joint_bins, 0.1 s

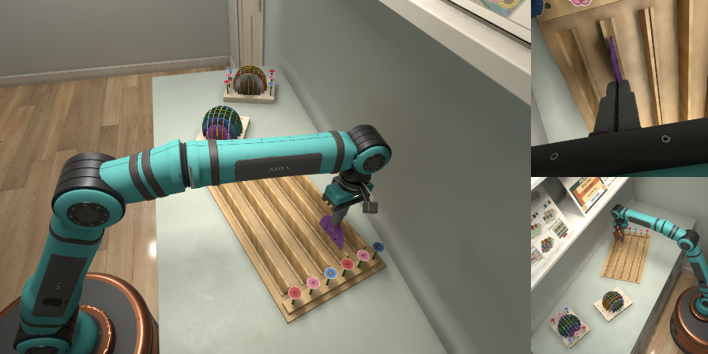R joints -7 25 68 -2 94 -108, 873 89 117, -11 -5 -99, -90 -41 12, 1. Base. Camera 636 -415 792, 7 70 -71, 100 -8 2

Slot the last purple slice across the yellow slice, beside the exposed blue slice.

124 125 127 129 129 125 0 128 128 128
